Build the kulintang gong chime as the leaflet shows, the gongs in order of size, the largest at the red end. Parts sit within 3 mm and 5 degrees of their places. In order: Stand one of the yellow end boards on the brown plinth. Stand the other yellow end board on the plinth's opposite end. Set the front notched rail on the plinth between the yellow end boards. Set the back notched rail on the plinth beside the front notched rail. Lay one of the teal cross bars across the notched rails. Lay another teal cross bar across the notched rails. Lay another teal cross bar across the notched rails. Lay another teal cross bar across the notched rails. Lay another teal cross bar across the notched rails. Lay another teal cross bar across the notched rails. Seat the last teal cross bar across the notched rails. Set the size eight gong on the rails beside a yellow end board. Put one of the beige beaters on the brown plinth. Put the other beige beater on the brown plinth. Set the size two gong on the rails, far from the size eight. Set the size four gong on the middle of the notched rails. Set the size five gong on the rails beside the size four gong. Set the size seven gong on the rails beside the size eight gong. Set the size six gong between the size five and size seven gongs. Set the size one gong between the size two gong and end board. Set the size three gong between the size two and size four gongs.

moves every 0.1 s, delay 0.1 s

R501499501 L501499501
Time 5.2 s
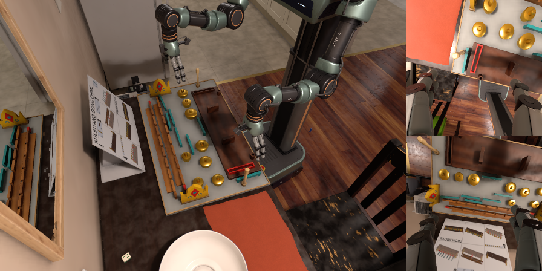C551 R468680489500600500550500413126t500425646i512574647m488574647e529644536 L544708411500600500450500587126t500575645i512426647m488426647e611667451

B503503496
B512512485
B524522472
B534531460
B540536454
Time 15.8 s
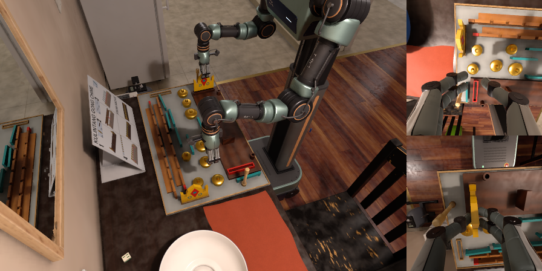C551 R501727540501600496530496405006t500489645i512512646m488512646e575674568 L506708397500600500470500595023t500521646i512481646m488481646e579667422

R501507501
R501508501
R501508500
R501507500
R501504500
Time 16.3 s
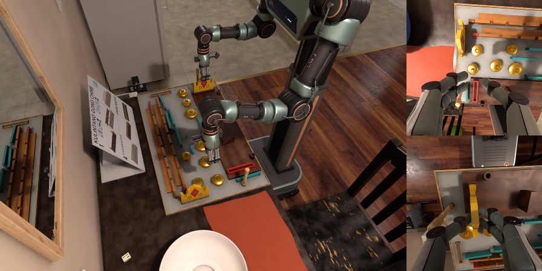C551 R501731540501600495530495405006t500489645i512512646m488512646e576674568 L506708397500600500470500595023t500521646i512481646m488481646e579667422

hold
R501500501
hold
Rt500519490i500483492m500483492
Rt500515493i500487494m500487494 L500500500
R501499500t500505498i500495498m500495498 L496503495
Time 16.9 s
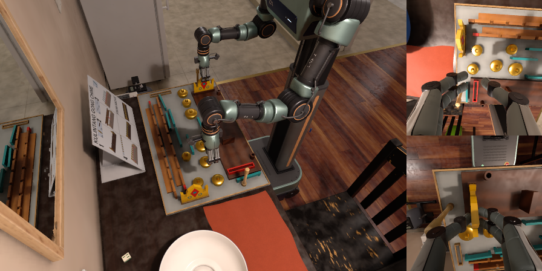C551 R501732540501600495530495405006t500489645i512512646m488512646e576674568 L505708397500600500470500595023t500521646i512481646m488481646e579667422

Rt500499500i500501500m500501500 L491509488
Rt500498500i500502500m500502500 L481520477
Rt500497500i500503500m500503500 L474531469
Rt500496500i500504500m500504500 L473533468
R500498500t500493500i500505500m500505500 L478528473
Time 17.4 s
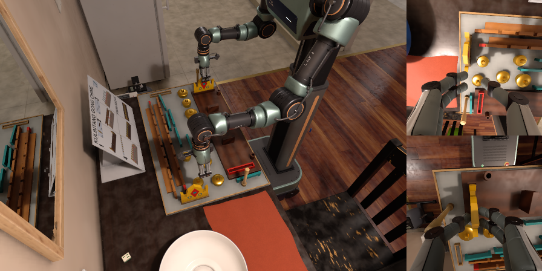C551 R501732540501600495530495405012t500486645i512515646m488515646e576674568 L497718386501600501470500595023t500521646i512481646m488481646e571662418

R501495501t500495500 L486520482
R501490501 L493512491
R502480501 L498504498
R501470501t500499500 L500500500
R500462503
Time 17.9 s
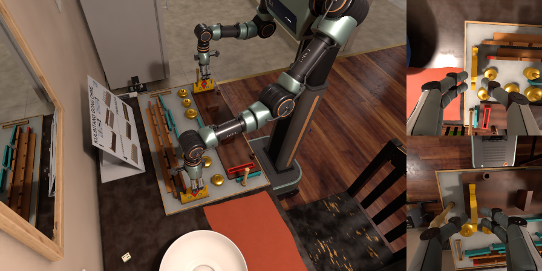C551 R501726540501600495530495405022t500480645i512519646m488519646e576673568 L491726379500600500470500595023t500521646i512481646m488481646e561655414

R500459505
R500465508
R500474510
R500485509
R501494506
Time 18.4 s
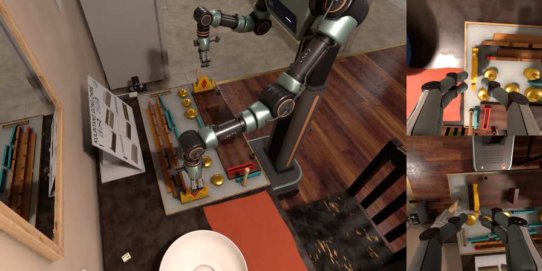C551 R500709543501600495530495405023t500479645i512519646m488519646e571673575 L491726379500600500470500595023t500521646i512481646m488481646e561655414

R501498503
hold
hold
hold
hold
R501500501
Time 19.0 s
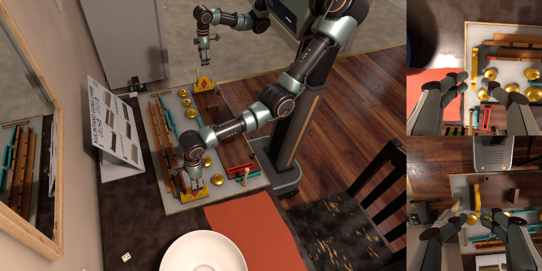C551 R500708544501600495530495405023t500479645i512519646m488519646e570672577 L491726379500600500470500595023t500521646i512481646m488481646e561655414

hold
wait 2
L501504501
R500499501 L501510501
L500515501
L500516500t500495500i500503500m500503500
